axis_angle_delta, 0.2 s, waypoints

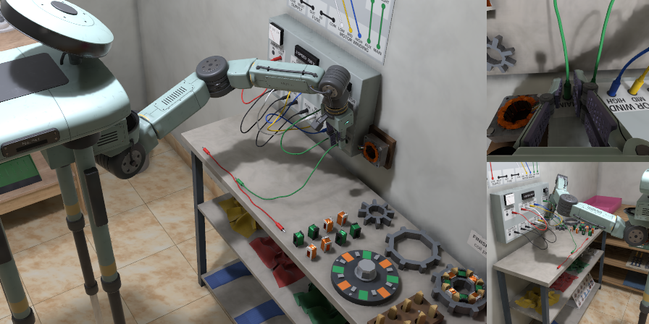R 827 -211 172, 28 10 -96, -1 99 10, 18. Base. Camera -186 -1264 1223, 42 66 -62, 85 -53 1

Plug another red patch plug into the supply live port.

position: -0.3 -0.2 1.1; gripper: 2.3
